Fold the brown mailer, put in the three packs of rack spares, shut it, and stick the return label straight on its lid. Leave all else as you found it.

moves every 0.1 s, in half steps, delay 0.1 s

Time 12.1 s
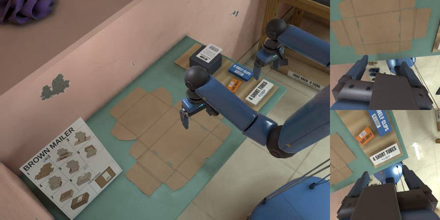C555 R574759473500600500586500550094e639705427 L498746410500600500586500550094e559712364

hold
B502502503
B506508511
B513516521
B519524531
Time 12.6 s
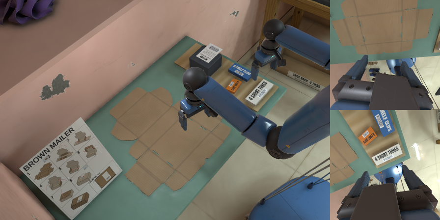C555 R569759472500600500585500552094e636705427 L496745407500600500585501552094e557712363

B524531540
B527537547
B529540551
B530541553
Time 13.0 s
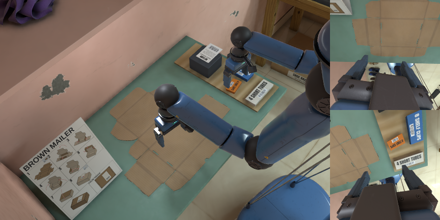C555 R542759466500600500579500561094e612705429 L475746394500600500579500561094e541712356

B530541553
B528539550
B525535546
L502498500 B522530540
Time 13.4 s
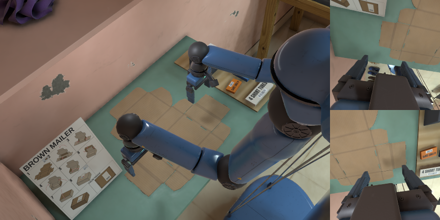C555 R499759449500600500567500574094e578705425 L446746366500600500567500574094e520712342

B518524532
B513516522
B507508512
hold
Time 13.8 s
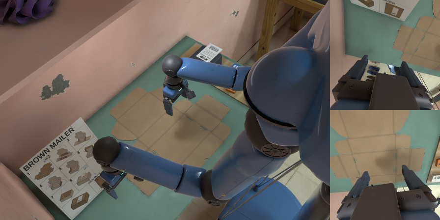C555 R479760437501600500560499580094e558705421 L434747350501600500560499580094e509712332

hold
hold
hold
hold
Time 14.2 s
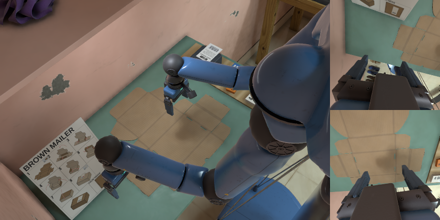C555 R480759438500600500560500580094e557705420 L436745350500600500560500580094e509712331

hold
R498504498 L498506498 B500500500
R502514500e500516500 L502514500e500516500
R504530501e500534500 L504528501e500534500
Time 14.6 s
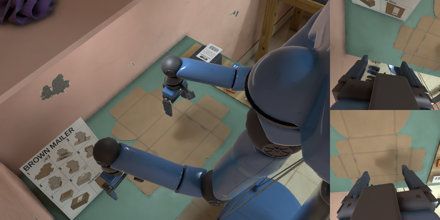C555 R479760437500600500560500580094e557705420 L434747350500600500560500580094e509712331

R504544501e500542500 L504542501e500542500
R500552500e500542500 L500552500e504542499
R498550500e500540500 L498550500e502542500
R498542500e500540500 L498542500e500540500
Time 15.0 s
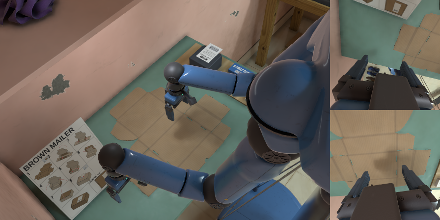C555 R480770438500600500560500580094e558714421 L435757350500600500560500580094e509720331

R500536500e500540500 L500536500e498540500
R502536500e500540500 L502536500e500540500
R502532500e500540500 L502532500e498540500
R500520500e498534500 L500520500e496534501
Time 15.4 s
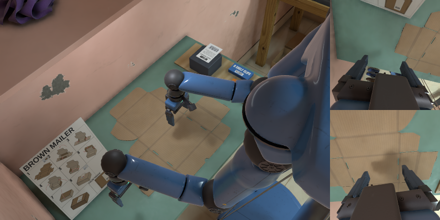C555 R480778438500600500560500580094e558723421 L435765350500600500560500580094e509729331

hold
hold
hold
hold
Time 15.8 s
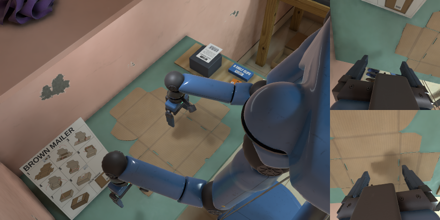C555 R479780438500600500560500580094e557727421 L435767350500600500560500580094e509733332

hold
R495500535505502503460 L503506534499516508460
R488500572507504509460 L502514570498532516460
R480498602512504512460 L502518601497544523460
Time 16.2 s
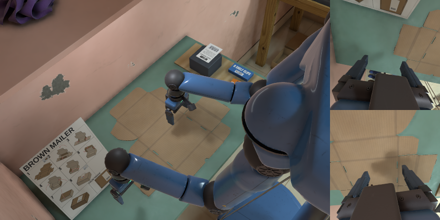C555 R479780443498600502561499579094e557727421 L435768355496600500566503575094e510733332

R479498622514506514500 L503520623498554529500
R477496633516508516460 L503520633498560531460
R475496635516508516460 L505522635498560531460
R475496633516506516468 L505522635499560533460
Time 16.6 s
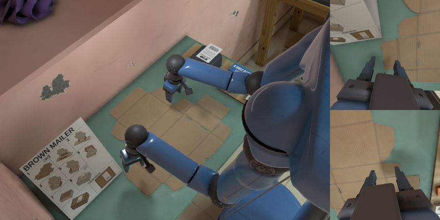C555 R475780466489599511564498577054e555724429 L436772378478598502586518547054e515734336

R478500626516506516500 L505520635499560533460
R483522604514506514500 L505520637498560531460
R488546570512504510500 L506520639500560530460
R493554535 L506520639500562530500
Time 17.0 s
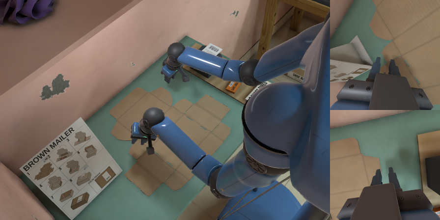C555 R470783495479595524568497573022e551719439 L437778412458589517590543499020e516733343

R497548510 L506518639499562533500
R500528498502500502500 L508518638499560533500
R500508498 L511518634498558531500
L511524616499544522500
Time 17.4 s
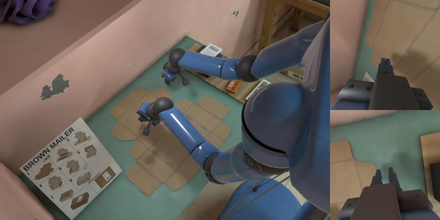C555 R469792497477594526569497573022e548716442 L439782443450579537568562461000e513730353

L507530594500528514500
L504538556
L501542520
L498528502
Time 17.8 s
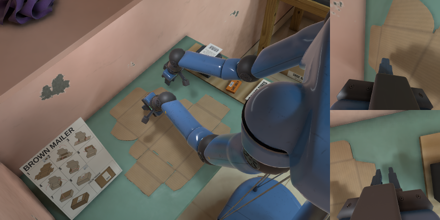C555 R469792498477594526569497573022e548716442 L441790460451574545554567449000e509723366

hold
hold
L500500498
R500500500 L500500498500502500500
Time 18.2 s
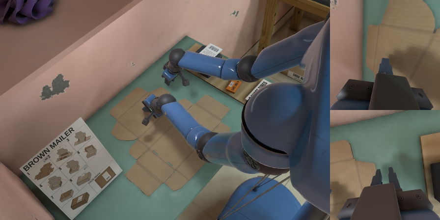C555 R469792497477594526569497573022e548716442 L441792459451574545555567450000e508722368

hold
hold
R499506496505500505500 L500516502500520500500
R497514494507500509500 L501530504500542500500
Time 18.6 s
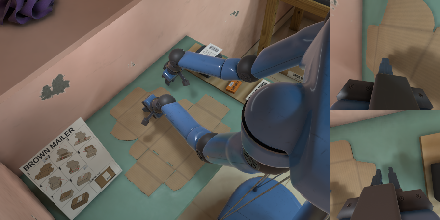C555 R469792497476594526569497573022e548716442 L441792460452574547553567448000e508722367

R497520494510502511500 L498534500500542500500
R496518501512502512500 L498532500500524500500
R498520500510500511500 L498528500
R498522498 L501524496
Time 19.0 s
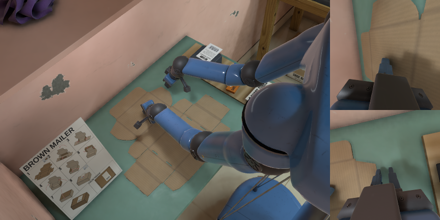C555 R468796497469589534569497572022e552719439 L440798460464574557539568438000e503720368

R495522497 L501522496498500498500
R487514496
R485504492
R487494494
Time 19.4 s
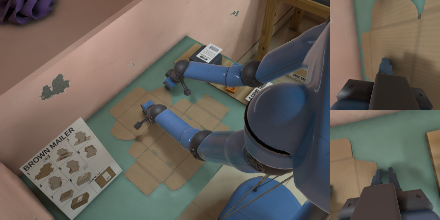C555 R468798495468588535569497572021e551719438 L440798460464573558539569438000e502720368

R489484495
R487478494
R487476492
R484474488
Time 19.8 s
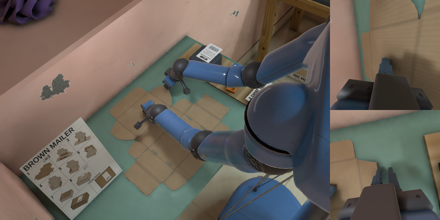C555 R467795495469588535569496572021e552720437 L440798460463573558539568438000e502720368

R482476486
R480478485
R477480481
R475484479
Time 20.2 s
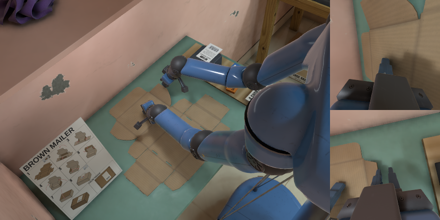C555 R465788493469588535569496572021e552721436 L440798460463573558539569438000e502720368

R475490479
R475494479
R482498486497500507500 L505514495
R501494504489504522500 L511486492500500498500
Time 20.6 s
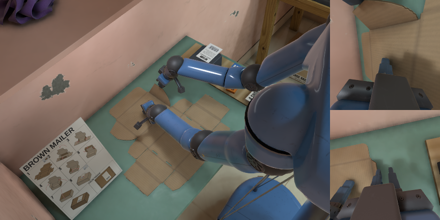C555 R461785488467588535569497572022e551720434 L440798460463573558539569438000e502719368

R518490516482506541500 L527464480502500502500
R526492510478508556500 L563462461507500505500
R529500502477510562500 L593478442509500507500
R524506497478510560500 L594490440509500507500
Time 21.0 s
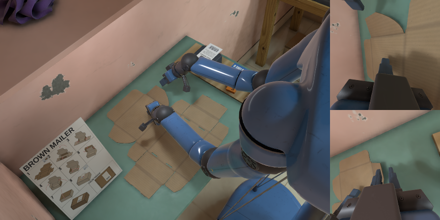C555 R464784491442577525568530566022e563727433 L449793454462570560538571441000e511728357

R516510496481510551500 L581496446509500507500
R510514497480508545500 L574502451509500505500
R503518495483506539500 L576504451509500505500
R501522496486506532500 L579500448509500505500
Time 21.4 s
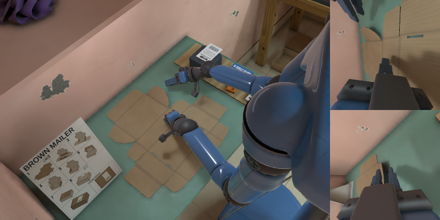C555 R468786490418554520555563555022e575732430 L467792442459564565534577445000e526735337

R503520495490506528500 L585498445509500505500
R504508497494504517500 L591498443509500507500
R502502498 L591502443509500507500
L566516456509500505500
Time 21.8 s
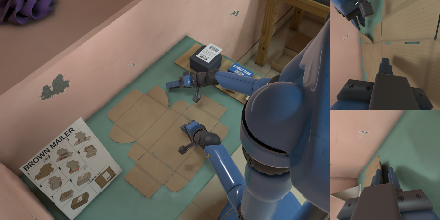C555 R468790489411541521546574549022e575732430 L486792430456558569531581450000e535736319

L539534474507500503500
L519542489
L506538499502500500500
L500522502
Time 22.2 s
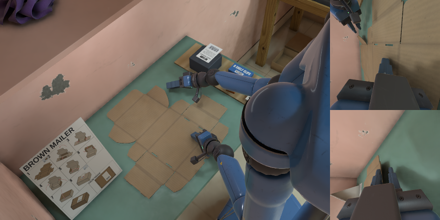C555 R468790489411541520546574549022e575732430 L494798425455554571529584454000e536735311

hold
R498502502 L500520498
hold
hold
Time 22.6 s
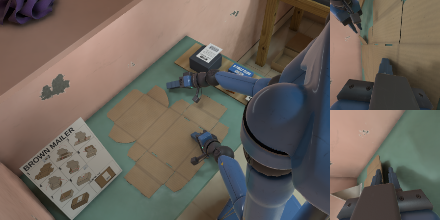C555 R468790489411541520545574549022e575732430 L494798425454552572528585456000e536735311

hold
hold
hold
R499502504
hold
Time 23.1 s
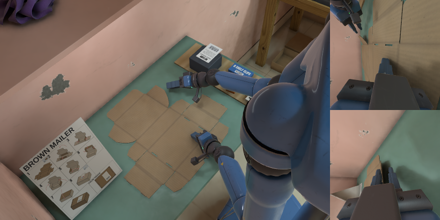C555 R468790489411541520545574549022e575732430 L494798425454552572528585456000e536735311

hold
hold
R481500497500496500500
R466498489500492500500
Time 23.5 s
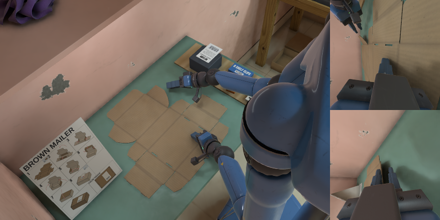C555 R468790489411541520545574549022e575732431 L494798425454552572528585456000e536735311

R465506485
R473520480
R476522475
R478518475500500500497
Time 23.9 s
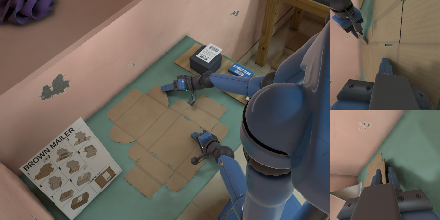C555 R461792485410541517544574551022e570730433 L494798425454552572528585456000e536735311

R481512480
R486508490
R493506497500500498497
hold
